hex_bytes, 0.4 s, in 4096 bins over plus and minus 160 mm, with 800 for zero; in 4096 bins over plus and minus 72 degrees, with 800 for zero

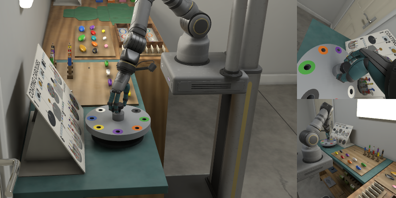R -65 675 1365, 0 100 3, -49 3 -87, 42, tips 13 12 105, 17 67 106, 4 67 105. Base. Camera 785, 2 43 90, 100 -5 0

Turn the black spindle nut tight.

7EA80C7E37F07FE3477AB800800800800800800800800800800800800
